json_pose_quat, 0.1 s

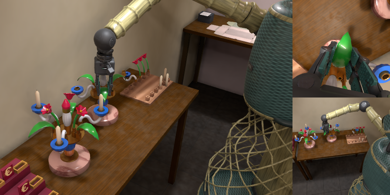R 853 114 195, 1 0 -100, 98 18 1, 32. Base. Camera 726 1263 885, -4 -85 -53, -100 0 8
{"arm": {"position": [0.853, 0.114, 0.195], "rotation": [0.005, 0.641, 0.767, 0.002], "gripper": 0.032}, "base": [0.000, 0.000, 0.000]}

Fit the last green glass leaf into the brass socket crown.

{"arm": {"position": [0.854, 0.114, 0.195], "rotation": [0.005, 0.641, 0.767, 0.001], "gripper": 0.046}}
